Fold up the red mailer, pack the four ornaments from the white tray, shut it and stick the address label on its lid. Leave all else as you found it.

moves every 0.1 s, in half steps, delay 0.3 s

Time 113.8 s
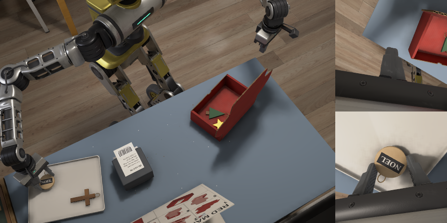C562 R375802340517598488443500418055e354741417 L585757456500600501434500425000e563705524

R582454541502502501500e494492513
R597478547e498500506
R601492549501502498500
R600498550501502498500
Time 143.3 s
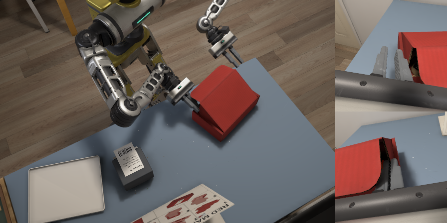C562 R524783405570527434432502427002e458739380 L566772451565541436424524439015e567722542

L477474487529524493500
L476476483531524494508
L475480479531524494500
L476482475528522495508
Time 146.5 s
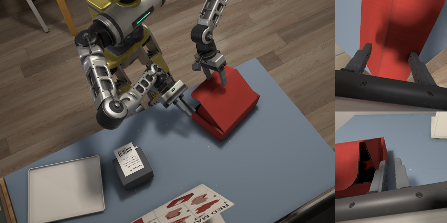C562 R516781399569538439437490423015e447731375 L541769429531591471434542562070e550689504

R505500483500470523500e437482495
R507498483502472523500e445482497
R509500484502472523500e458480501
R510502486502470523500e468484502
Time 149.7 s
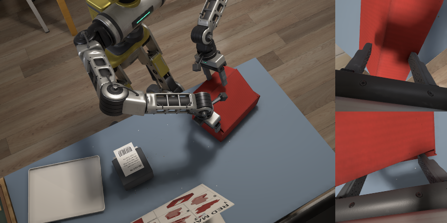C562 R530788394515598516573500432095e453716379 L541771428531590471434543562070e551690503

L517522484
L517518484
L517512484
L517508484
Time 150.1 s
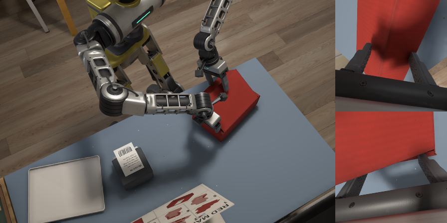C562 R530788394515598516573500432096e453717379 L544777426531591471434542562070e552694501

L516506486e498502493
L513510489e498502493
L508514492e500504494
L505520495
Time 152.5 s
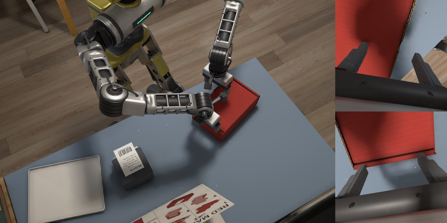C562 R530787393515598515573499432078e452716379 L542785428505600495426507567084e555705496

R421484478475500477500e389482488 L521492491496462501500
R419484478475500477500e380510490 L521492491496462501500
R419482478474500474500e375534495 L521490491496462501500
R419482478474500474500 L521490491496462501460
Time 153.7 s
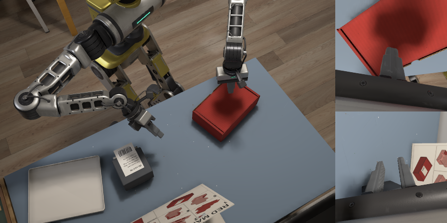C562 R483777373562571467553431452026e380730384 L555778422508599489401507489000e554701497

R402504485477502477500 L521490491496462501500
R399504503475502477500e439490647 L522490494496462501500
R408502524474500474500e456464635 L521490493496464501500
R420502536476500475500 L521488491496464501500
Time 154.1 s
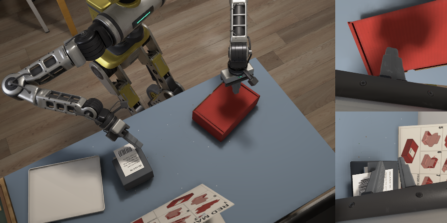C562 R464778364573553456540415465026e359743409 L560775420510599489408505461000e553700496

R434502528477500477500 L522490489495462503500e501508496
R450502515480500482500 L521492491495464503500e505512497
R473500507489500489500 L514496495496478501500e504506499
R491500502 Le502502501
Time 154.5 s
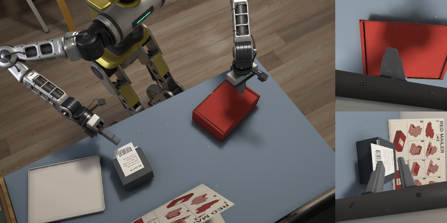C562 R445778369580530448524405481026e349736437 L564773419512599488422502437000e552700495

hold
hold
R500500500
hold
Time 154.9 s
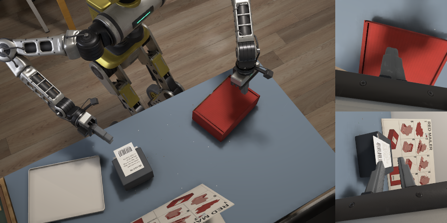C562 R440778371582521446517402489026e348732442 L566772418512598488432500427000e552701494

R504510499499500498500
R514526495496500493500
R521540493492502490500e507570489
R525548490492502490500e511574484
R528538489494500492500e513564483
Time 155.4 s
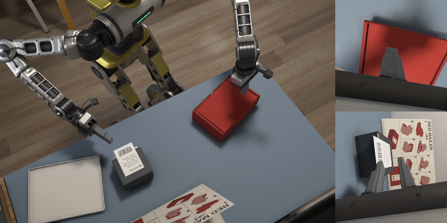C562 R440779371582520446517402489026e348733442 L566772418513598488431500427000e552701495

R527518487497498495500e514550485
R527504487e514554508
R520500487502500501474e518560526
R513500489e517552528
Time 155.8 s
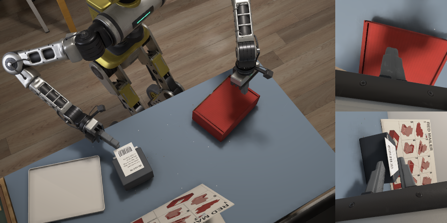C562 R446788369583511445509401494026e350748439 L566772418513598488431500427000e552701495

R507502491e512532518
R504502495
R501500496
R500496500
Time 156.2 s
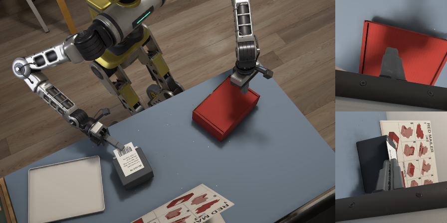C562 R450788366583510445508401493001e354759442 L566772418513598488431500427000e552701494

R500488500
R502480501
R499474502
R494468507
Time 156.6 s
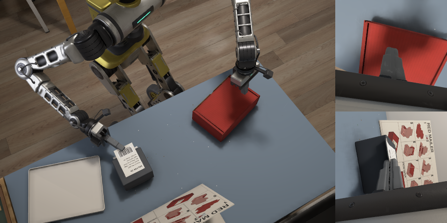C562 R450788365583511445509401494000e355761443 L566772418513598488431500427000e553701494

R487464509
R483460510
R487466511
R494482507498500499500
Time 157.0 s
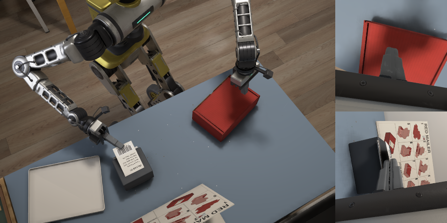C562 R450782366583511445509401494000e353757443 L566772418513598488431500427000e552701494

hold
hold
hold
R498500499
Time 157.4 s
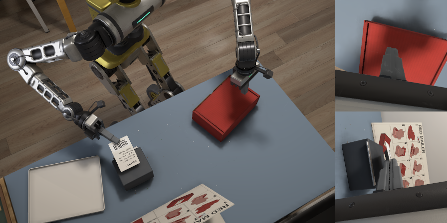C562 R447776368583511445509401494000e351751446 L566772418513598488431500427000e552701494

Re496488493
hold
Re497486489
Re495482488
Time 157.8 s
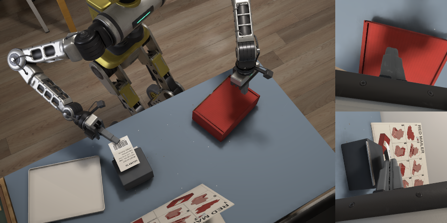C562 R447776368583510445509401494000e351750445 L566772418513598488431500427000e552701494

hold
Re497486489
Re498482483
Re496478484
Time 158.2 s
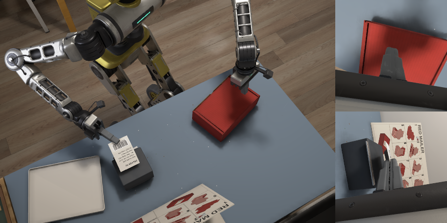C562 R447776368583511445509401494000e350747443 L566772418513598488431500427000e552701494

Re497476482
Re497476481
Re497474481
Re499468475
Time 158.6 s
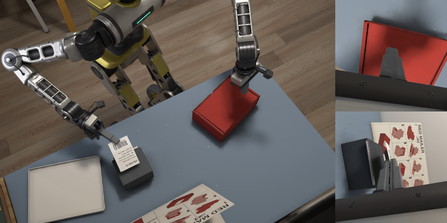C562 R447776368583511445509401494000e349744441 L566772418513598488431500427000e552701494

Re500464471
Re501460467
Re505458460
Re510454457
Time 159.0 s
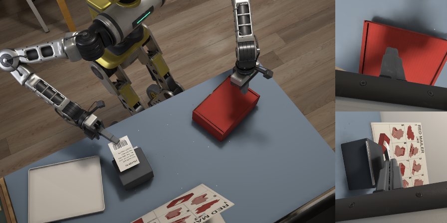C562 R447776368583511445509401494000e349736434 L566772418513598488431500427000e552701494

Re512456458
Re514454456
R506500502e519464455
R529500514500498500500e515488461
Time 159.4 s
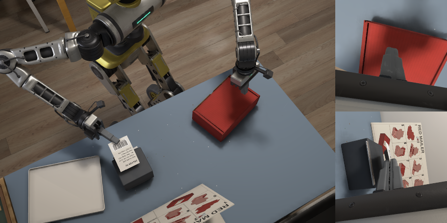C562 R447776368583511445509401494000e351726425 L566772418513598488431500427000e552701494

R557498526500496500500
R583498523500492500500
R600498515500490500500
R608498513500490500500e558540402
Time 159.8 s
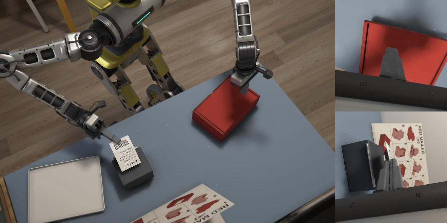C562 R450776369583511446509401494000e353722419 L566772418513598488431500427000e552701494

R609500518500490500500e575536402
R605500525500492500500
R603498533499492502500
R599500546501492502500
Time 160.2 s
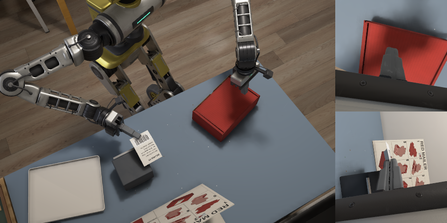C562 R473775373587510452509401495000e366732397 L566772418513598488431500427000e552701495

R593498555500492500500 L500500500
R586500565500492500500
R582498572500492500500
R575498581500492500500e627518467
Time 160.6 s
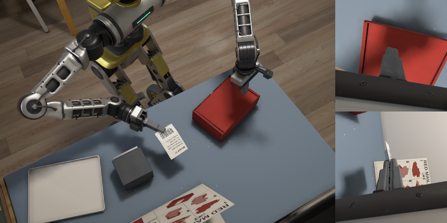C562 R492775380589511457510401495000e383735382 L566772418513598488431500427000e552701494

R570500584500490500500e628518481
R579502576500490500500
R588504564500490500500
R594504559500490500500
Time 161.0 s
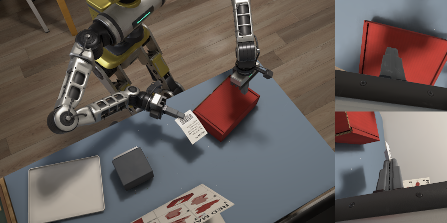C562 R510775395592511462510401496000e410739372 L566772418513598488431500427000e552701494

R590506558500490500500
R577506550502492501500
R558506539502492501500
R532514521
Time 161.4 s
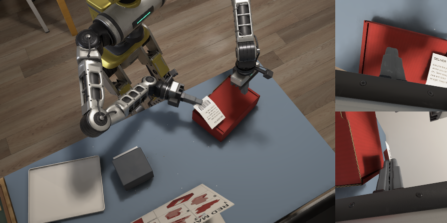C562 R528776410594511469510401497000e436744373 L566772418513598488431500427000e552701494

R508522508 L497500497
R497526503501500504500 L486504482
R495524503502500507500 L473510463
R495522505503500511500 L460524443
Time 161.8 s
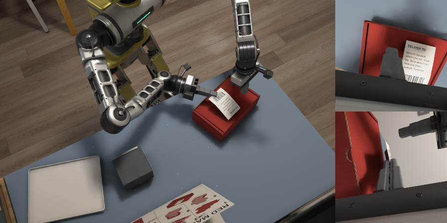C562 R541778418596511473510401497000e449747378 L566772418513598488431500427000e552701494

R492518506503500511500 L454536433
R495510505502500507500 L464550451e469534446
L480554474
L494550490
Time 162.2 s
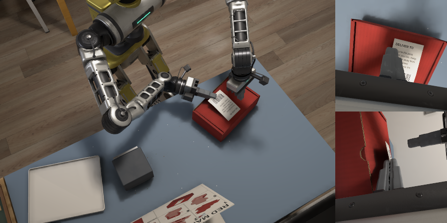C562 R540783419595517473517401495000e450748378 L560776409512599488431500427000e547707484

L499540498
L500526500
L500514500
L502512501
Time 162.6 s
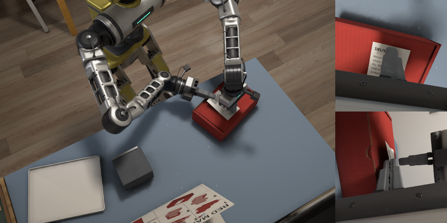C562 R539784419594519473518402494000e450748378 L556786403512599488431500427000e545712479

hold
hold
R500496500499498502510
R497490503
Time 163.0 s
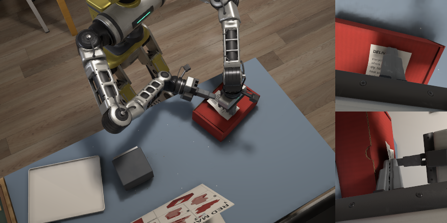C562 R539784419595519473518402494000e450748378 L556788403513598487431499427000e545713479

R483488516
R466490526 L502508501
R448488508500500500500e476492489 L501494502501500498500
R439486473 L496484507
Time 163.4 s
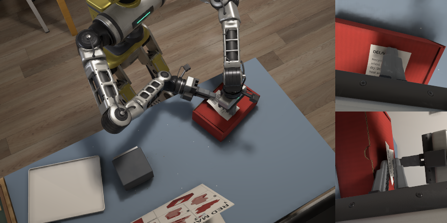C562 R539783419595519474519402494010e449747378 L556788403512598488431499427000e545713479

R437484443 L472478526
R433482434500500500540 L455490542e510454532
R436480431 L468512533
R441480428 L489526511
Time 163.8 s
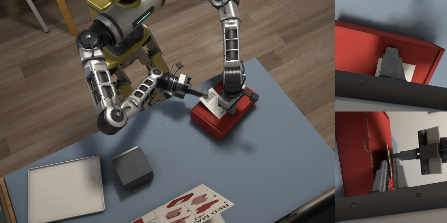C562 R528780418594520474519402495010e438744374 L555786405513598488431500427000e546709481

R448484425 L500522500
R453484429 L501508498
R460486443
R468488458 L500504500
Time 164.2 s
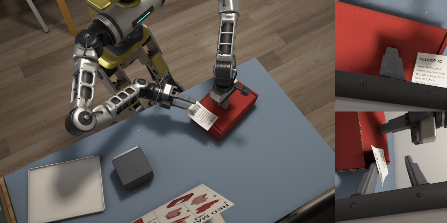C562 R517776405594520474519402495050e418738371 L549788410513598488431500427000e547707483

R482492476 L497492503
L492478508
L472478526
R500500500 L455492542e500462523
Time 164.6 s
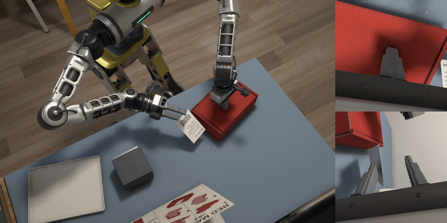C562 R507773392594520474519402495050e396733376 L549788410513598488431500427000e547707483

L469514531e499480512
L489526511e501504498
L500524500e502512494
Le499502498
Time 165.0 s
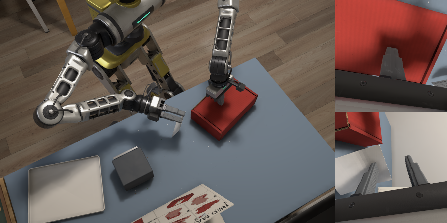C562 R507773391594520474519402495050e396733376 L543785416513598488431500427000e547701487

hold
L500502500
L500488500
L500476500
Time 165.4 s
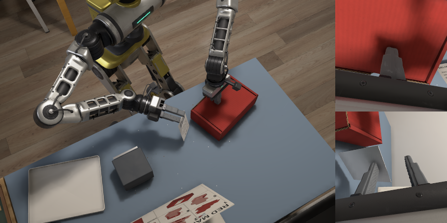C562 R507773391594520474519402495050e396733376 L542789416513598488431500427000e547702486

L500478500
L500490500500500500540
L500498500500500500540
L500500500500500500525
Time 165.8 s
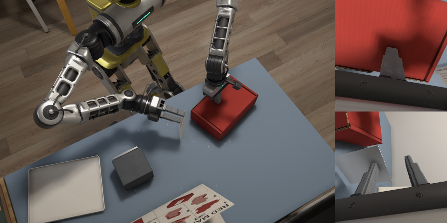C562 R507773391594520474519402495050e396733376 L542785417513598488431500427000e547700487

L500500500
L500502500
L500516500
L501528498
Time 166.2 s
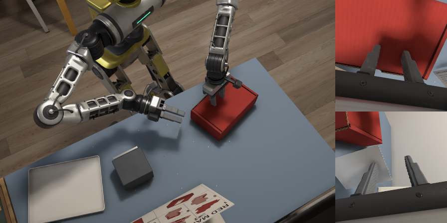C562 R507773391594520474519402495050e396733376 L542785417513598488431500427040e547700487

L501522498
L500508500
hold
L502502501
